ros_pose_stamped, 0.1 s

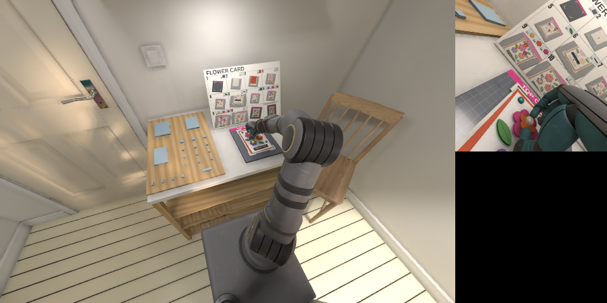R 534 -155 20, 14 1 -99, 99 6 14, 9, tips 14 23 90, 15 54 90, 5 37 61. Base. Head -18 50. Camera 13 135 578, 61 -20 -77, -31 -95 0
pose: {position: {x: 0.5336, y: -0.1548, z: 0.0202}, orientation: {x: 0.683, y: 0.727, z: 0.051, w: 0.049}}
gripper: {position: 0.0094}
thumb: {thumb_x: 0.0144, thumb_y: 0.0233, thumb_z: 0.0898}
index: {index_x: 0.0148, index_y: 0.0539, index_z: 0.0904}
middle: {middle_x: 0.0054, middle_y: 0.0366, middle_z: 0.0609}
base: {forward: 0.0000, left: 0.0000, turn_left: 0.000}
head: {pan: -0.313, tilt: 0.873}

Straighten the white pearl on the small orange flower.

pose: {position: {x: 0.5336, y: -0.1547, z: 0.0201}, orientation: {x: 0.683, y: 0.727, z: 0.051, w: 0.049}}
gripper: {position: 0.0000}
thumb: {thumb_x: 0.0153, thumb_y: 0.0327, thumb_z: 0.0863}
index: {index_x: 0.0169, index_y: 0.0449, index_z: 0.0874}
middle: {middle_x: 0.0054, middle_y: 0.0366, middle_z: 0.0579}
head: {pan: -0.311, tilt: 0.873}
